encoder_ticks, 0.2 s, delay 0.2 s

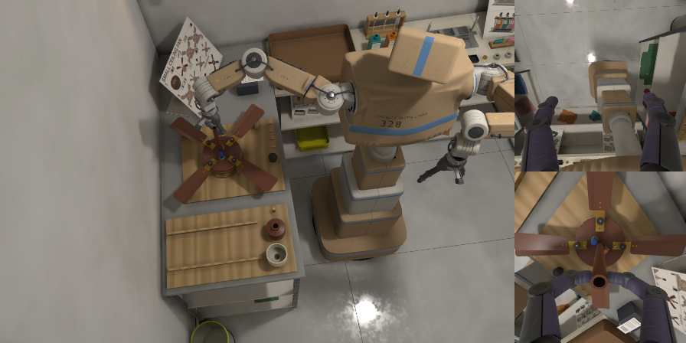R joints 70 130 -97 68 -74 20 165, -104 -723 268, 0 0 -100, -71 -70 0, 16, tips 0 -17 130, 0 15 130. L joints 113 10 -89 118 -84 23 -70, 282 92 363, 0 0 -100, 0 -100 0, 126, tips 0 75 146, 0 -74 147. Torso joints 664. Base. Camera 882 -551 1754, -46 -1 -89, 11 99 -7
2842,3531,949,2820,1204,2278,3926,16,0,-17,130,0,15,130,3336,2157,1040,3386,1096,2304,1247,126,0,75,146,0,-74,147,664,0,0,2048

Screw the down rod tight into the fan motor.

2821,3539,936,2843,1241,2296,3788,26,0,-24,130,0,21,130,3336,2157,1040,3386,1096,2304,1247,126,0,75,146,0,-74,147,664,0,0,2048
